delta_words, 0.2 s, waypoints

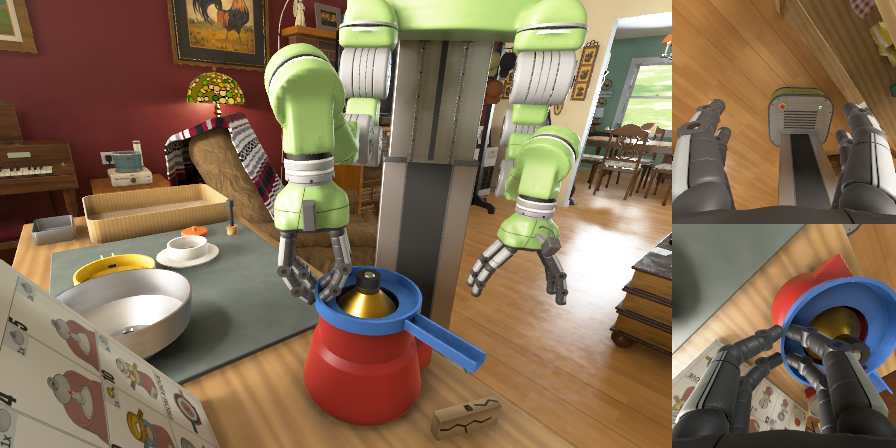R -17 240 408, 8 100 1, 100 -8 0, 1, tips 19 -7 146, 18 9 147, -18 8 147, -18 -8 146. L 350 322 561, 0 100 0, -99 0 13, 126, tips 18 74 147, 18 -74 147, -18 -74 147, -18 74 147. Base. Camera 395, 1 34 94, 100 -4 0

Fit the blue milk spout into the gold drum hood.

R right 0 open 3t500498499i500502499m500503499r500498499 L right 0 B500500500
